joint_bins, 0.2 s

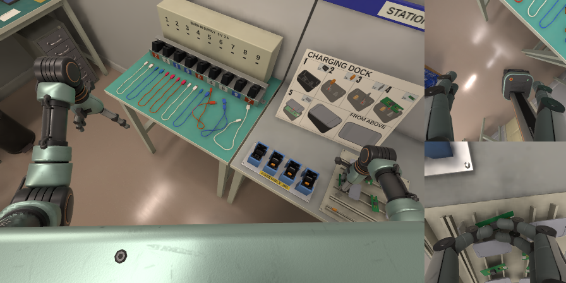R joints 0 35 64 31 -70 24, 366 -537 821, -3 -10 -99, 80 -60 3, 4, tips 0 -13 130, 12 11 131, -12 7 131. L joints 21 22 93 22 -114 91, 506 360 1050, 0 0 -100, 0 -100 0, 126, tips 0 75 145, 12 -74 147, -12 -74 147. Torso joints 902. Base. Camera 118 -1 1645, 47 -1 -88, -1 -100 0

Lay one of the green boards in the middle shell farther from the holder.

128 128 129 128 128 128 3 128 129 127 128 127 128 128 129 127 128 128 128 128 128 128 255 128 128 128 128 128 128 128 128 128 128 128 128 128
